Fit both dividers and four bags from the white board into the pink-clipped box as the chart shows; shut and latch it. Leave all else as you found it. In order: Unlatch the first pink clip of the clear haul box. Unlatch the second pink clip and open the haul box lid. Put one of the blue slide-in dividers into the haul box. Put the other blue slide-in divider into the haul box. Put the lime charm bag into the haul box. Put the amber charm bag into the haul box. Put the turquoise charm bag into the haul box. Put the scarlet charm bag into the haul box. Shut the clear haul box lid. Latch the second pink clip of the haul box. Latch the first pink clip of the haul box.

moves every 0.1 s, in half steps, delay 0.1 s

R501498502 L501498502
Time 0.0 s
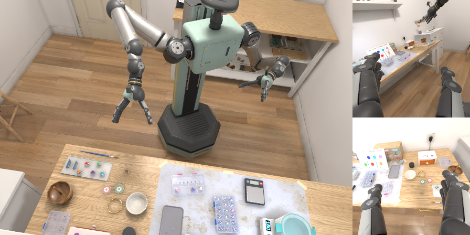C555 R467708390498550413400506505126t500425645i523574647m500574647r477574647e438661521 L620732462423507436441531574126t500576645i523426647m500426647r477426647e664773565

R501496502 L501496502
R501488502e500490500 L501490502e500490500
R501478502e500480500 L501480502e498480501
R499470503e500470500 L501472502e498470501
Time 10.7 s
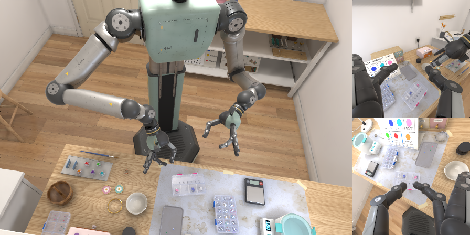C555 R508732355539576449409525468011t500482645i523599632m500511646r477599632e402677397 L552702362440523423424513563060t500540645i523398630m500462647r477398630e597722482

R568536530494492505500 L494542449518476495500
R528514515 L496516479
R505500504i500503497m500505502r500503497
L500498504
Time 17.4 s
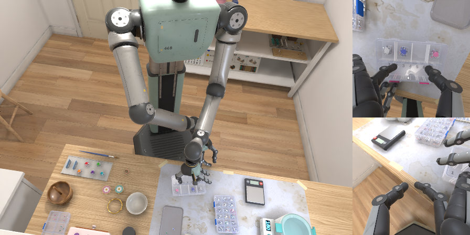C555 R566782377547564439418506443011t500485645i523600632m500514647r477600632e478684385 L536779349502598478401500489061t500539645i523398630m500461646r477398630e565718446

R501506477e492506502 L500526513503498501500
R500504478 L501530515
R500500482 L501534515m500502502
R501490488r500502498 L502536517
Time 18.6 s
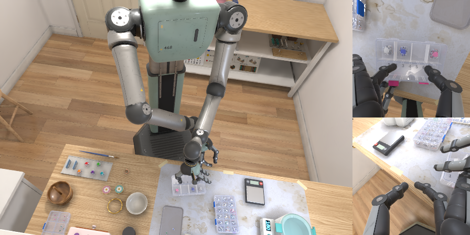C555 R566778376548564440417510445011t500485645i523600632m500514647r477599632e475683383 L536779349503597477401500489061t500539645i523398630m500460646r477398630e565718447

R449508506r500504496 Lt500503501m500505503
R428512497r500503497
R421516496r500502498
R438516489e480486488
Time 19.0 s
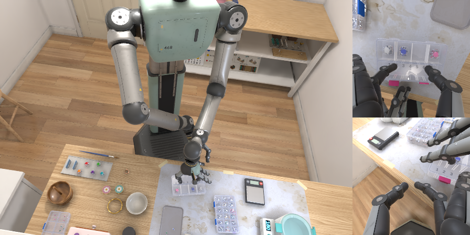C555 R554780377547564439418507443011t500485645i523600632m500514647r477600631e473680380 L536779349503597477401501489060t500539645i523398630m500461647r477398630e565718447

R462516484 Lm500505502
R484512477
R494508471
R501504472 Lt500503501m500506502
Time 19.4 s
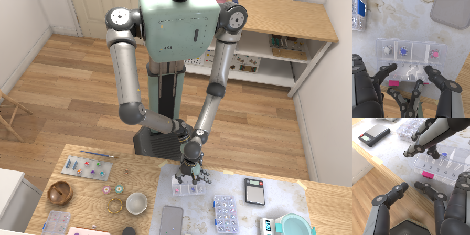C555 R546783373547564439418506443011t500485645i523600632m500514647r477600632e470678379 L536779349503597477401501489060t500539645i523398630m500461647r477398630e565718446

R502500478
R502490486 Lt500504501
R501482488r500503497
R502476490
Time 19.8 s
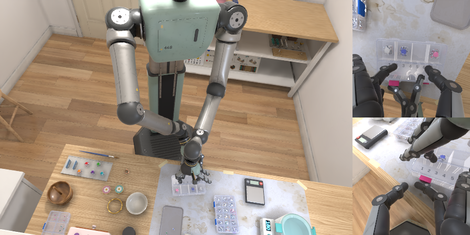C555 R546783370547565439417507444011t500485645i523600632m500514647r477599632e469677378 L536779349503597477401501489060t500539645i523398630m500461647r477398630e565718446

R504472491r500505495 L500542518
R505472497r500507493 Lt500504500
R505472506r500508492 Lm500506501
R505474518r500509491
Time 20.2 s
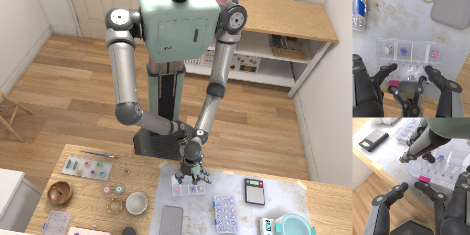C555 R546781371549564441417512445011t500485645i523600632m500514647r477597634e467676377 L536779349503597477401501489061t500540645i523398630m500462647r477398630e565719447

R502480521r500508492
R499492516r500507492 Lt500502501
Rr500504496 Lt500501501
Rr500502498 Lt500500501m500504502
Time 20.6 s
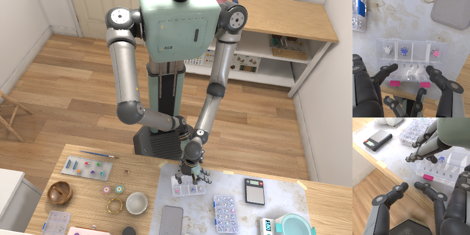C555 R546778375547564439418507444011t500485645i523600632m500514647r477602630e469674377 L536779349503597477401500489061t500542645i523398630m500463646r477398630e565718447

Rr500501499
Lt500499501
Lm500503503e504502503
Rr500504497
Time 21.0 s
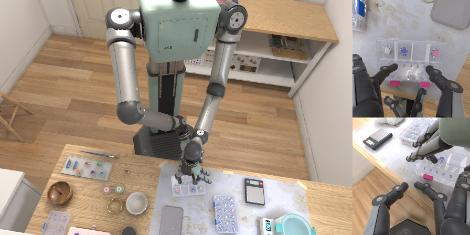C555 R546778375547564439418506443011t500485645i523600632m500514647r477600631e469674377 L536779349503597477401500489061t500541645i523398630m500462646r477398630e565718447

Lt500499500e512498496
Rr500502498 Lt500501500m500503502
R501504502 L504532516505500502500t500505500m500499502e512498496
R501506506 L505518509503498501500t500508500m500494502
